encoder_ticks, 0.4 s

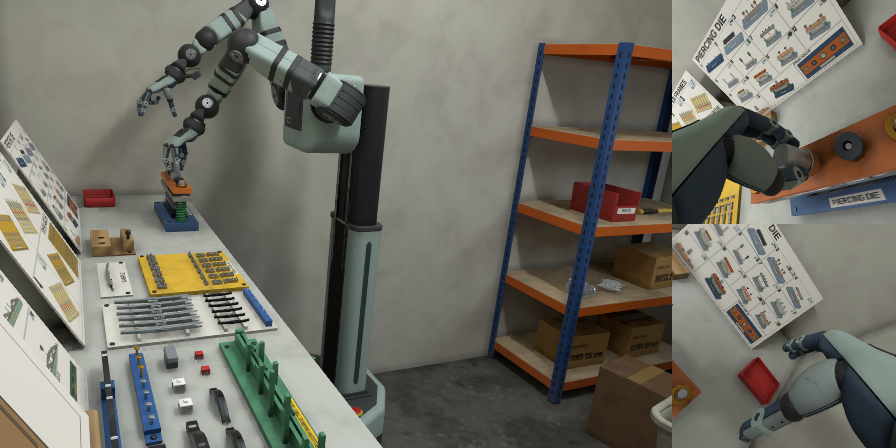R joints 165 18 13 122 18 -7 -13, 494 -199 297, 0 0 -100, 99 10 0, 81, tips 13 -11 103, 20 89 104, 5 90 105, -9 34 55. L joints 121 -19 61 92 74 0 41, 466 -58 159, 1 0 -100, -92 -38 -1, 19, tips 11 -20 104, 20 -51 106, 5 -53 106, -8 -36 47. Torso joints 801. Base. Camera 734 1626 470, -41 -87 -26, -91 41 8
3922,2248,2200,3432,2253,1969,1905,81,13,-11,103,20,89,104,5,90,105,-9,34,55,3424,1827,2737,3097,2895,2052,2510,19,11,-20,104,20,-51,106,5,-53,106,-8,-36,47,801,0,0,2048

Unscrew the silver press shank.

3921,2245,2202,3430,2253,1969,1907,81,13,-10,103,19,89,104,6,90,105,-9,34,55,3452,1946,2714,3236,2709,2183,2248,22,11,-18,104,20,-53,106,5,-54,105,-8,-36,46,801,0,0,2048
